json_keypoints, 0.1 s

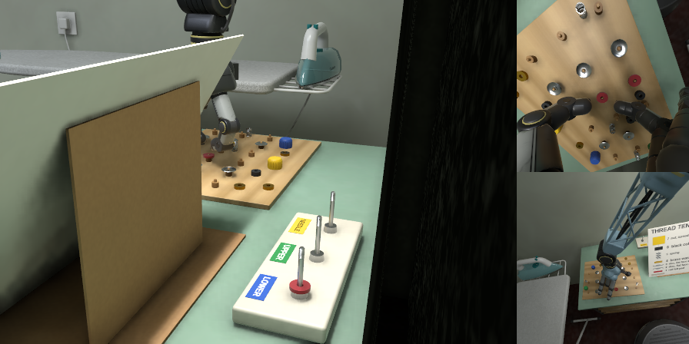R 544 305 801, 0 0 -100, -77 63 0, 34, tips 0 -30 158, 30 124 157, 0 28 160, -30 125 157. Camera 843 -566 1077, -21 92 -34, 97 23 2
{"arm": {"points": [543.7, 305.3, 920.6, 564.8, 287.8, 800.7, 523.0, 322.2, 800.5], "thumb": [0.0, -29.9, 157.7], "index": [30.3, 124.2, 157.0], "middle": [0.0, 27.5, 160.1], "ring": [-30.3, 124.8, 156.7]}}

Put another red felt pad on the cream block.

{"arm": {"points": [543.2, 306.5, 908.0, 561.3, 291.5, 788.1, 525.5, 320.9, 788.0], "thumb": [0.0, -27.1, 157.7], "index": [30.3, 123.8, 157.4], "middle": [0.0, 22.6, 160.1], "ring": [-30.3, 124.9, 156.6]}}
